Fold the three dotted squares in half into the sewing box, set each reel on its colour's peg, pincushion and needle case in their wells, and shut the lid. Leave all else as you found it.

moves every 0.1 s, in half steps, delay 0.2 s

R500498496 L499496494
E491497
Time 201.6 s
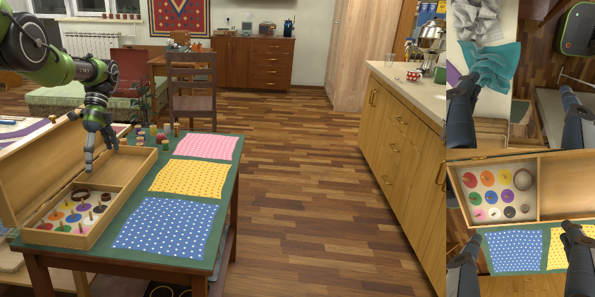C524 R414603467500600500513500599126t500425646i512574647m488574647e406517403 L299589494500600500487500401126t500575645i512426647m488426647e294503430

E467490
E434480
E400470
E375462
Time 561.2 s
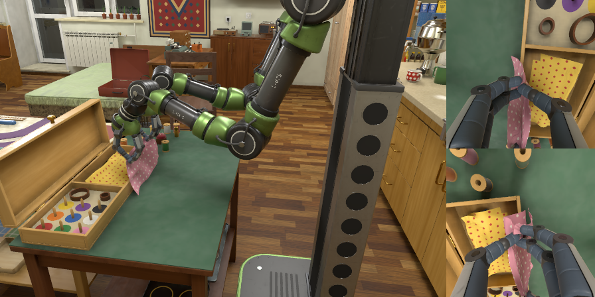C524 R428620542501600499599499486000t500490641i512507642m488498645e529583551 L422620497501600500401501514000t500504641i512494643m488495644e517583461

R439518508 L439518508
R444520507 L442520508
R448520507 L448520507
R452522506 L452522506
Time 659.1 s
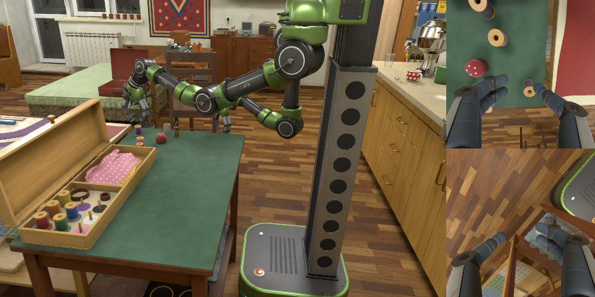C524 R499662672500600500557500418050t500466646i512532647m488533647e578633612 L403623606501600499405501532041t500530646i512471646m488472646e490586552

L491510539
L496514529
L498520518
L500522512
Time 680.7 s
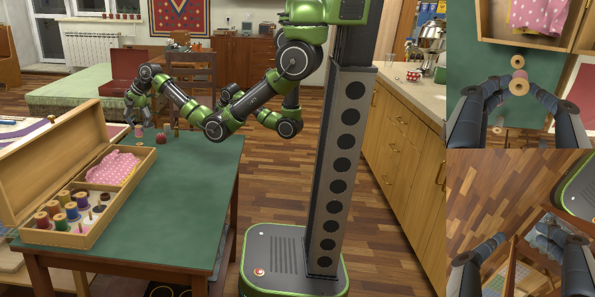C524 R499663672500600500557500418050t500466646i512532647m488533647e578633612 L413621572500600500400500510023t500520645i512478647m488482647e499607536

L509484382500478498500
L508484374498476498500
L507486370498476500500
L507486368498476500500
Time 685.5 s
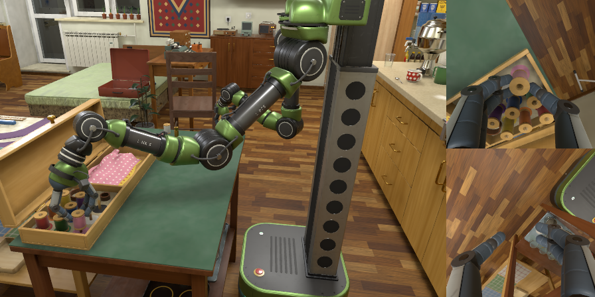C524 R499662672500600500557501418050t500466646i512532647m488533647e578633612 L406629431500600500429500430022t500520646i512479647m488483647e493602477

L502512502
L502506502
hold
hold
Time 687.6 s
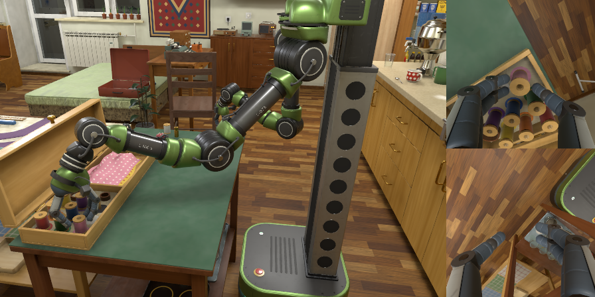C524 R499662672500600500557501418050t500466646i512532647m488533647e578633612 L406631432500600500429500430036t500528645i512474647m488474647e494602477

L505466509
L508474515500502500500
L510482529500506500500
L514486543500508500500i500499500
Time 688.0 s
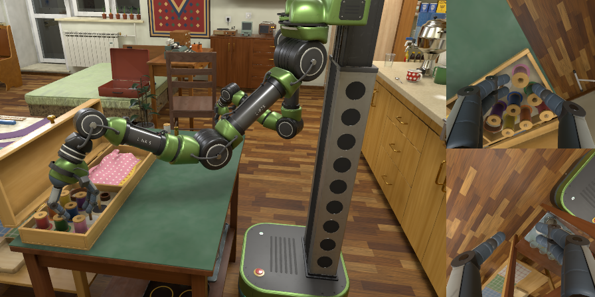C524 R499662672500600500557501418050t500466646i512532647m488533647e578633612 L406625432500600500429500430036t500528645i512474647m488474647e493601477

L516486558500512500500
L519486570500514500500
L521488582500516500500
L522490594502518500500m500499500
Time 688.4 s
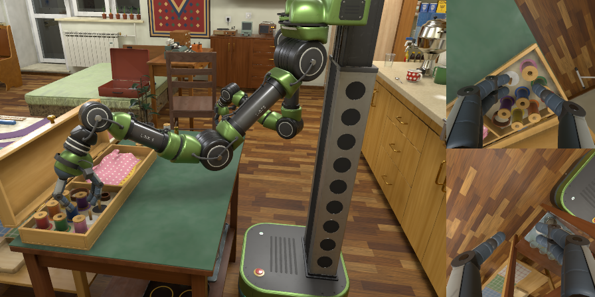C524 R499662672500600500557501418050t500466646i512533647m488533647e578633612 L409623439500600499425499434037t500528645i512474647m488474647e495605481

L526490604502520500500
L527490611502522498500
L528490619500524498500
L528492625500524498500t500501500i500499500
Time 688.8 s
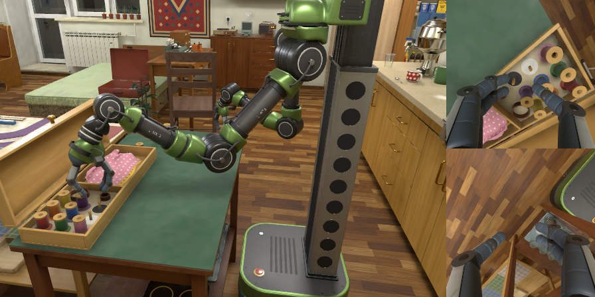C524 R499662672500600500557501418050t500466646i512532647m488533647e578633612 L412621455499600500418499442037t500528645i512473647m488473647e498610489

L529492629500524500500
L529494631502524500500
L530494635502524500500
L530494635502526500500m500499500
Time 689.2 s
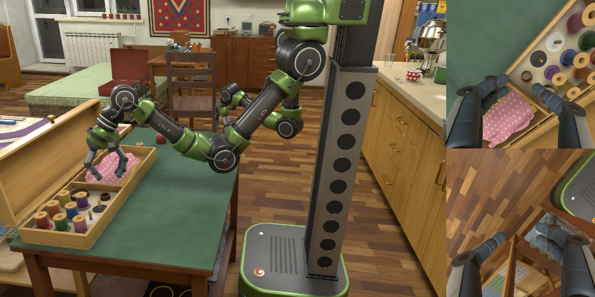C524 R499662672500600500557501418050t500466646i512532647m488533647e578633612 L417620476500600499411499454038t500528645i512473647m488473647e502615498

L530496635500524500500
L528496634500524500500
L525496630502522498500
L523496626502522498500
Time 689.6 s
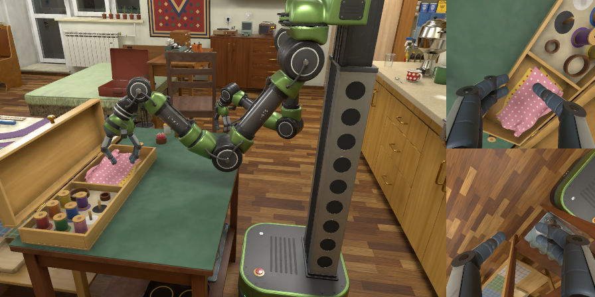C524 R499662672500600500557501418050t500466646i512532647m488533647e578633612 L421619499499600499405499467039t500528645i512473647m488473647e506618507

L522498620502520500500
L521498616502518500500
L519498613502518500500
L516498611500516500500
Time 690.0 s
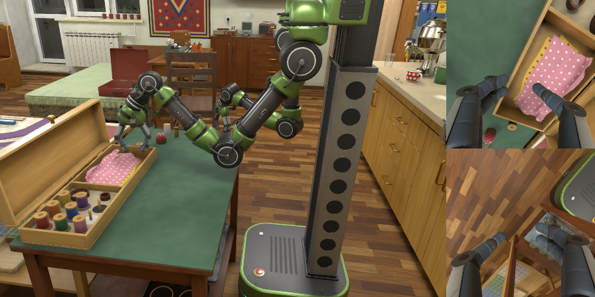C524 R499663672500600500557500418050t500466646i512532647m488533647e578633612 L425619521500600499402500480039t500528645i512472647m488472647e508619515

L515500613500516500500
L513500615500516500500
L514502621502516500500
L514502623502518500500
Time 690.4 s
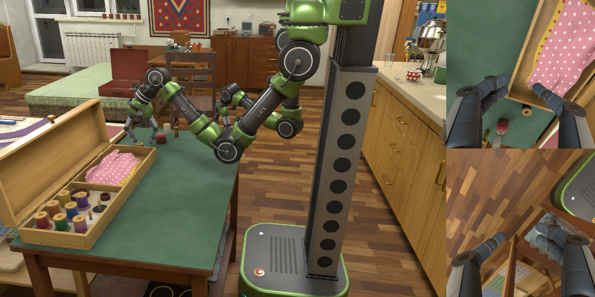C524 R499663672500600500557500418050t500466646i512532647m488533647e578633612 L428619540500600499401500489039t500528645i512472647m488472647e508618523

L515502627502516500500
L513502627500516500500
L513502629500516502500
L511504630502516502500
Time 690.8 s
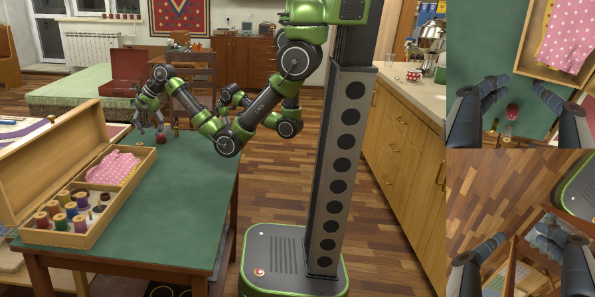C524 R499663672500600500557500418050t500466646i512532647m488533647e578633612 L430620561500600500400500499039t500528645i512472647m488472647e508615532

L512504625502516500500
L510504624502516500500
L509506618500514500500
L509508614502514502500
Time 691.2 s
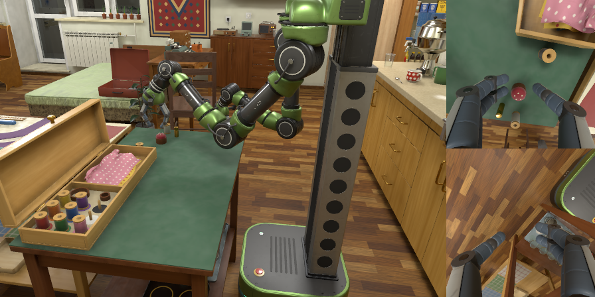C524 R499663672500600500557500418050t500466646i512532647m488533647e578633612 L431620581500600499400500507039t500528645i512472647m488472647e508612540

L510506608502512502500
L509506602502512502500
L508508594502510500500
L507508584500510500500
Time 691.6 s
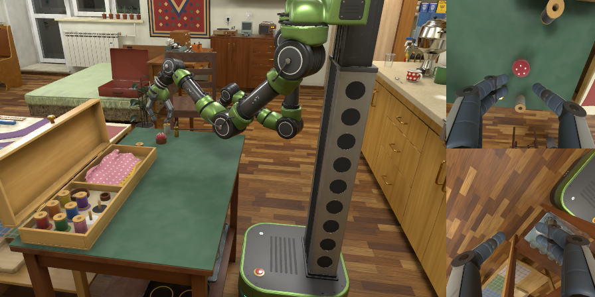C524 R499663672500600500557500418050t500466646i512533647m488533647e578633612 L432622603500600499401500516039t500528645i512472647m488472647e507605551

L506508574502508500500
L504508564502506502500
L504510550502504502500
L503510538
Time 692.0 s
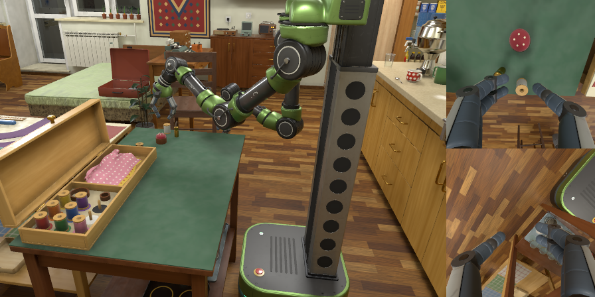C524 R499663672500600500557500418050t500466646i512532647m488533647e578633612 L433624617501600499402501522039t500528645i512472647m488472647e507600558

L503516526500502500500
L503520520
L502524514
L501528510
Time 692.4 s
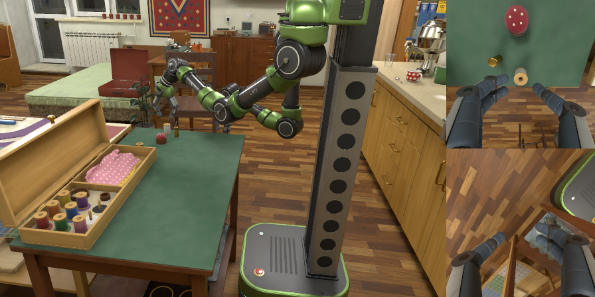C524 R499663672500600500557500418050t500466646i512532647m488533647e578633612 L434626624500600499403500523039t500528645i512472647m488472647e507597561

L503532504
L502534500
L502534498
L502534500
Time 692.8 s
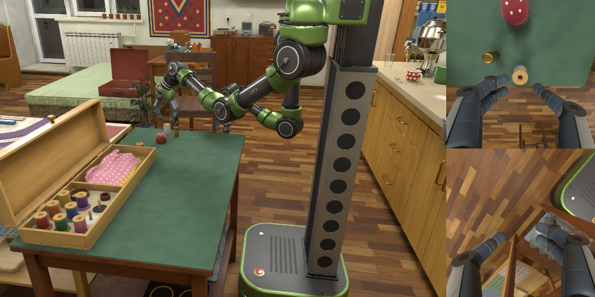C524 R499663672500600500557500418050t500466646i512532647m488533647e578633612 L434631626500600499403501523039t500528645i512472647m488472647e508598561

L502530498
L502526498
hold
hold
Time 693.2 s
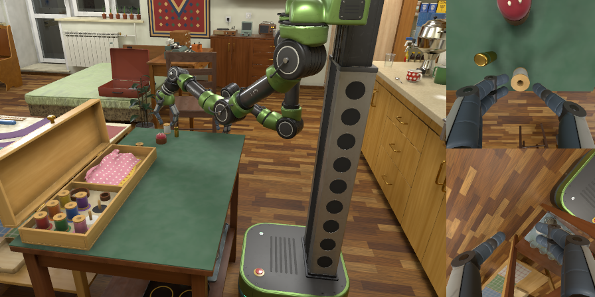C524 R499663672500600500557500418050t500466646i512532647m488533647e578633612 L434637626500600500403501523039t500528645i512472647m488472647e508599560

L502500498
hold
hold
hold
hold
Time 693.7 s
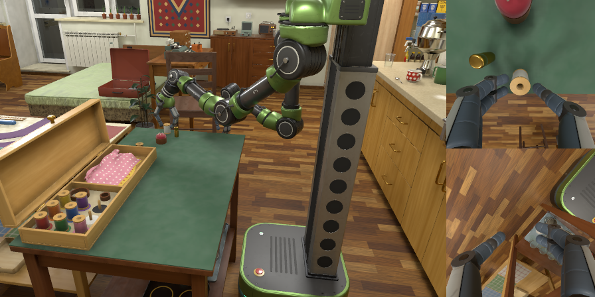C524 R499663672500600500557500418050t500466646i512532647m488533647e578633612 L434638626500600500403500523039t500528645i512472647m488472647e508599560

L499498496
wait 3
Lt500496500i500505500m500505500
Lt500495500i500506500m500506500
Lt500495500
Lt500495500i500506500m500506500
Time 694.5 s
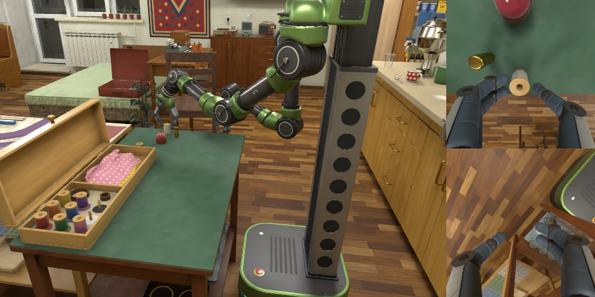C524 R499663672500600500557500418050t500466646i512532647m488533647e578633612 L433638626500600500403500523035t500527645i512474647m488474647e508599560

Lt500495500i500506500m500506500
Lt500495500i500503500m500506500
Lt500501500i500501499m500506500
L502500498t500497499i500505498m500503499
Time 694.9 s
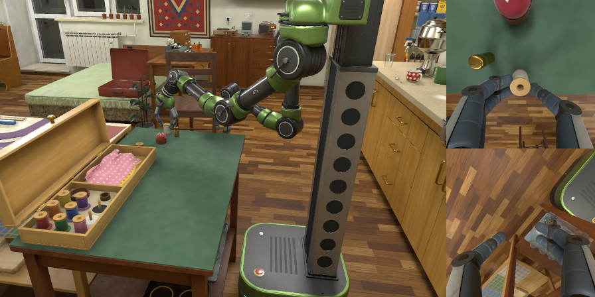C524 R499663672500600500557500418050t500466646i512532647m488533647e578633612 L433638626500600500403500523025t500522646i512479648m488481647e508599560

Lt500492497i500508497m500505497
Lt500490497
Lm500504498
hold
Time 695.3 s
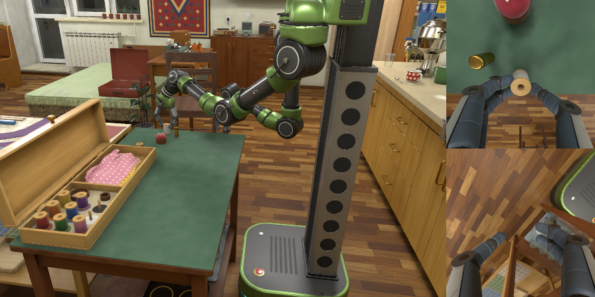C524 R499663672500600500557500418050t500466646i512532647m488533647e578633612 L433639626500600500403500523023t500522645i512480647m488483646e508599560

Li500508498
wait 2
L502484498
L504468497
L503450496
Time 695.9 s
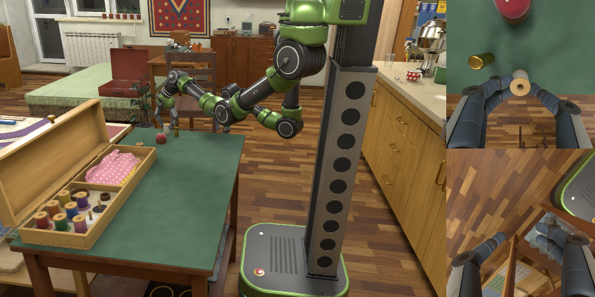C524 R499663672500600500557500418050t500466646i512532647m488533647e578633612 L433639626500600500403500523023t500521645i512480647m488482646e508599560

L503442496
L503444496
L503448494
L502460488
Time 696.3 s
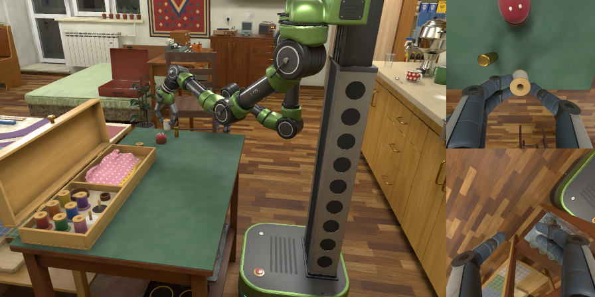C524 R499663672500600500557500418050t500466646i512532647m488533647e578633612 L434631626500600500403500523023t500521645i512480647m488482646e507598561

L501468480
L502476466500498500500
L502478451500496500500
L499478434500492500500
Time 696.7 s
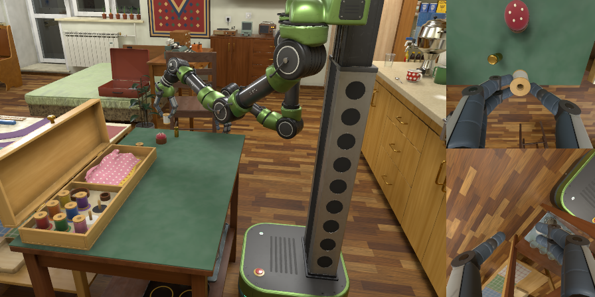C524 R499663672500600500557500418050t500466646i512532647m488533647e578633612 L434625624500600500403500523023t500521645i512480647m488482646e507598560

L498480420500492500500
L496480406500490500500
L496482396500490500500
L495482384500488500500t500491497i500509498m500505499
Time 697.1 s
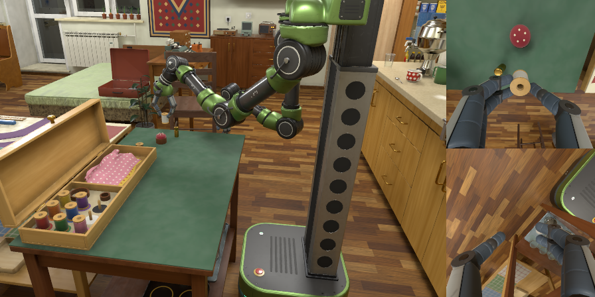C524 R499663672500600500557500418050t500466646i512532647m488533647e578633612 L433621613500600500402500519023t500521645i512480647m488482646e507603554

L494484376500488500500t500489496i500510497m500506498
L493486370498486498500i500511497m500507498
L493486366498486498500
L492488362498486498500
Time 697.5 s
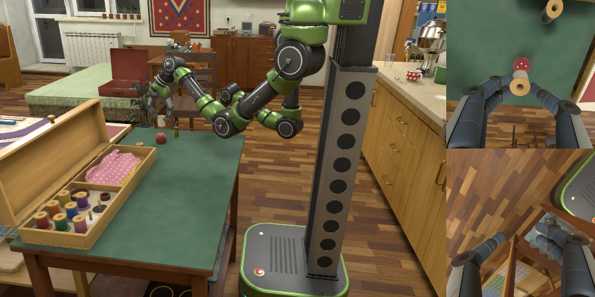C524 R499663672500600500557500418050t500466646i512532647m488533647e578633612 L432619593500600501401499513022t500520645i512479647m488482646e508610544

L492488358500486500500
L490490358500484500500
L490490360500484500500
L488492362498484500500
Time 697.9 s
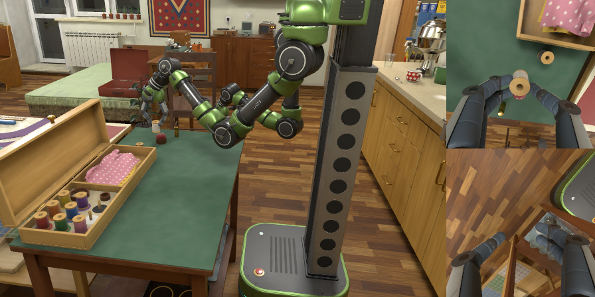C524 R499663672500600500557500418050t500466646i512532647m488533647e578633612 L431617573500600500400500505022t500520645i512479647m488483646e507613537

L489494366498484500500
L490496374498484500500
L488496380500484500500
L489498384500484500500
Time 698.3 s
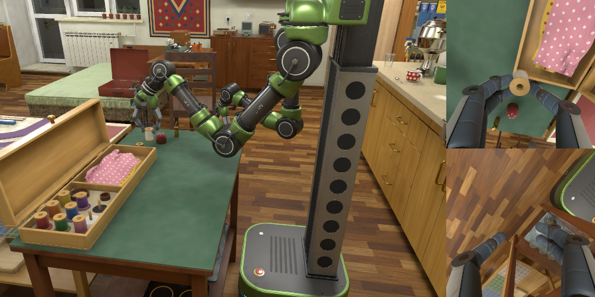C524 R499663672500600500557500418050t500466646i512532647m488533647e578633612 L428616547500600500400500495022t500520645i512479647m488483646e507617524

L487498387500484500500
L485500385498480500500
L485500383498478500500
L482500379498476500500
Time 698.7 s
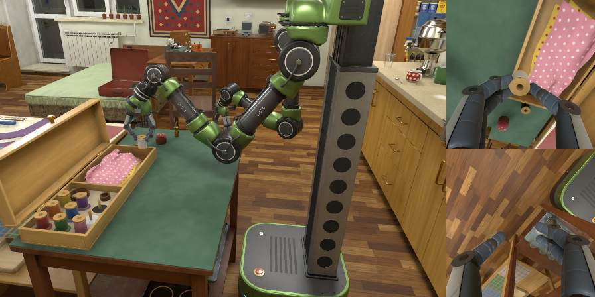C524 R499663672500600500557500418050t500466646i512532647m488533647e578633612 L426615528500600501401500485022t500520645i512479647m488483646e506618516

L482498377500476500500
L482500375500476500500
L481500373500474500500
L481502373498474500500
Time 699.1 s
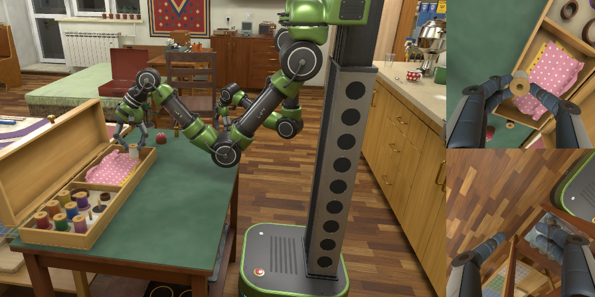C524 R499662672500600500557500418050t500466646i512532647m488533647e578633612 L423615507500600500404500472022t500520645i512479647m488483646e504617508

L480500376498472500500
L480502380498474500500
L479502384500474500500
L480502390500476500500
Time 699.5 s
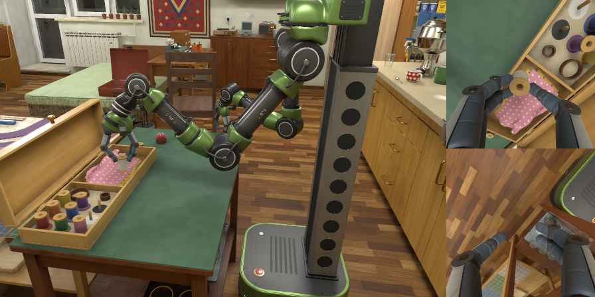C524 R499662672500600500557500418050t500466646i512532647m488533647e578633612 L419616486500600500410500457022t500520645i512479647m488483646e501614499

L480502394498476500500
L481502402498478502500
L482504410498480502500
L483504419498484502500
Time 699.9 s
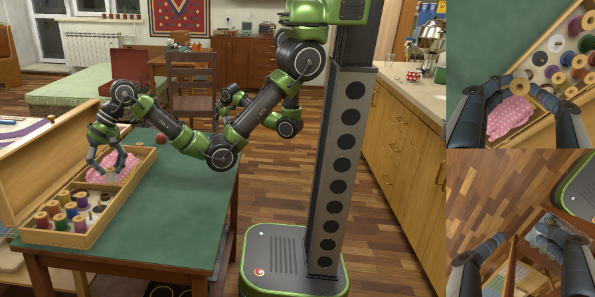C524 R499662672500600500557501418050t500466646i512532647m488533647e578633612 L415617467501600500417501445022t500520645i512479647m488483646e498611492

L484504427498486500500
L486504439498490500500
L487504449i500512496
L487508461500496502500
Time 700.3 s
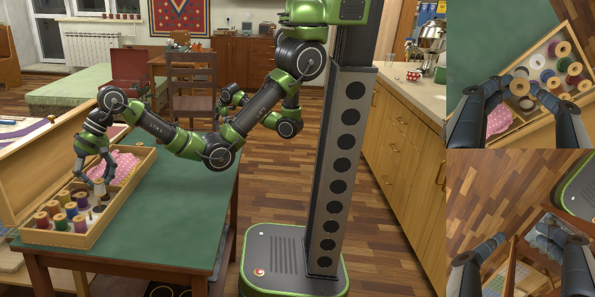C524 R499662672500600500557501418050t500466646i512532647m488533647e578633612 L412618453500600500422500437022t500520645i512479647m488483646e495607486

L486510470
L487516479
L490520485
L495520493
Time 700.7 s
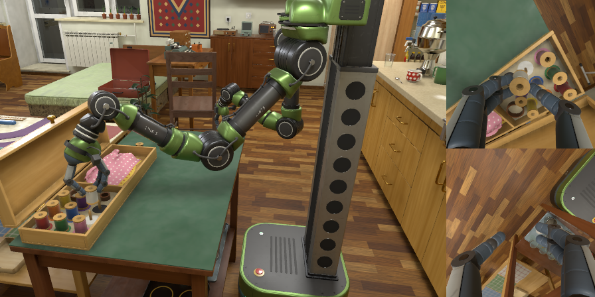C524 R499662672500600500557501418050t500466646i512532647m488533647e578633612 L410619447500600500424500435022t500520645i512479647m488483646e494605484

L497518496
hold
hold
L502500502
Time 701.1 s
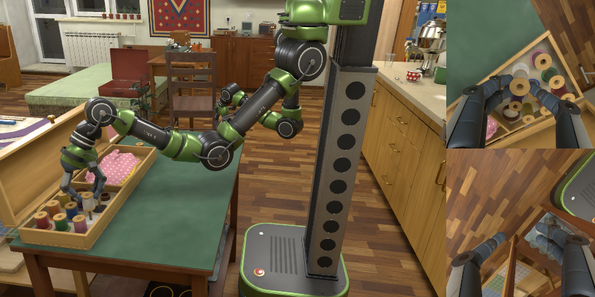C524 R499662672500600500557501418050t500466646i512532647m488533647e578633612 L408623445500600500424500435022t500520645i512479647m488483646e494605483

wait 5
L502498502
L503498504
hold
hold
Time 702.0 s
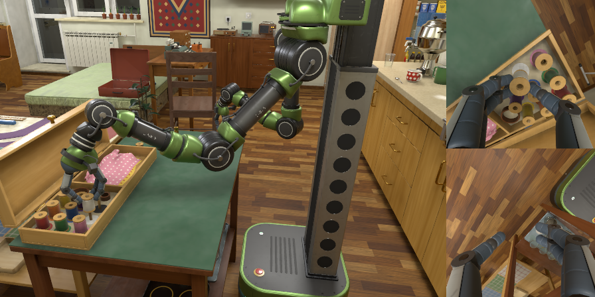C524 R499662672500600500557501418050t500466646i512532647m488533647e578633612 L408624445500600500424500435022t500520645i512479647m488483646e495606483

hold
L502502500
L502508500
L502514500
L502518500
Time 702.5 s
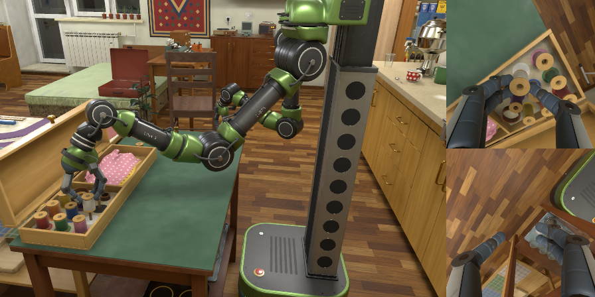C524 R499662672500600500557501418050t500466646i512532647m488533647e578633612 L408624445500600500424500435022t500520645i512479647m488483646e495606483

L502520500
L502522500
L502522500
L502522500
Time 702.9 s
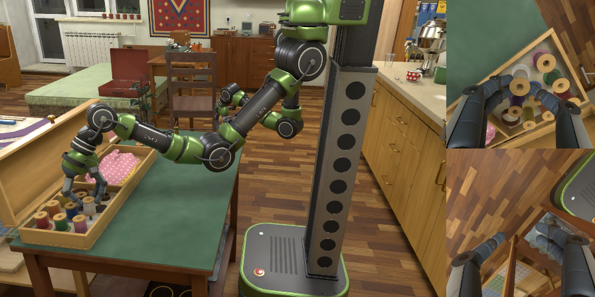C524 R499662672500600500557501418050t500466646i512532647m488533647e578633612 L408627445500600500424500435022t500520645i512479647m488483646e496607484

L502518502
L500514502
Lt500491497i500513495m500506498
hold
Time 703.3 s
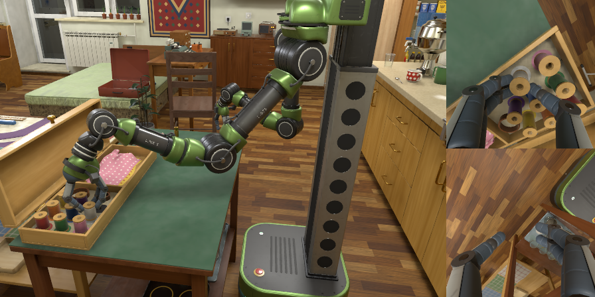C524 R499662672500600500557501418050t500466646i512532647m488533647e578633612 L408631445500600500424500435022t500520645i512479647m488483646e497608484

hold
hold
Lt500495498i500506498m500503499
L502498500t500499500i500500501m500499500
